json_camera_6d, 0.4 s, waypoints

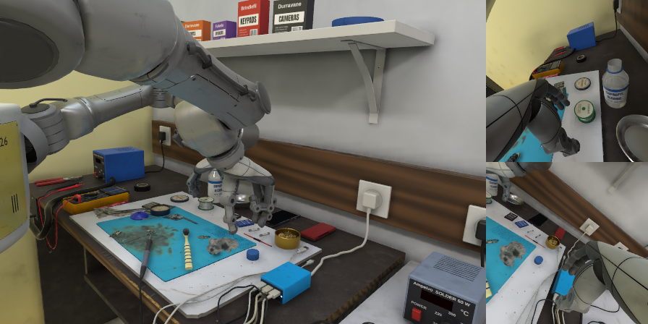R 6 116 657, -3 97 22, 77 -12 63, 50, tips 13 18 134, 26 84 135, 7 84 136, -11 43 72. L -100 93 1061, 2 92 40, 97 8 -22, 70, tips 12 -8 134, 25 -94 136, 7 -94 136, -11 -95 131. Camera 1163, 3 -98 -22
{"right": {"position": [0.006, 0.116, 0.657], "rotation": [-0.639, -0.191, 0.745, 0.768, -0.121, 0.628], "gripper": 0.050, "thumb": [0.013, 0.018, 0.134], "index": [0.026, 0.084, 0.135], "middle": [0.007, 0.084, 0.136], "ring": [-0.011, 0.043, 0.072]}, "left": {"position": [-0.100, 0.093, 1.061], "rotation": [0.238, -0.395, 0.887, 0.971, 0.081, -0.224], "gripper": 0.070, "thumb": [0.012, -0.008, 0.134], "index": [0.025, -0.094, 0.136], "middle": [0.007, -0.094, 0.136], "ring": [-0.011, -0.095, 0.131]}}

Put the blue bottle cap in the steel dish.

{"right": {"position": [-0.007, 0.111, 0.583], "rotation": [-0.489, -0.207, 0.847, 0.871, -0.075, 0.485], "gripper": 0.050, "thumb": [0.013, 0.018, 0.135], "index": [0.026, 0.084, 0.135], "middle": [0.007, 0.084, 0.136], "ring": [-0.011, 0.043, 0.072]}, "left": {"position": [-0.054, 0.118, 0.951], "rotation": [-0.278, -0.321, 0.905, 0.959, -0.033, 0.283], "gripper": 0.070, "thumb": [0.011, -0.008, 0.134], "index": [0.025, -0.094, 0.136], "middle": [0.007, -0.094, 0.136], "ring": [-0.011, -0.094, 0.131]}}
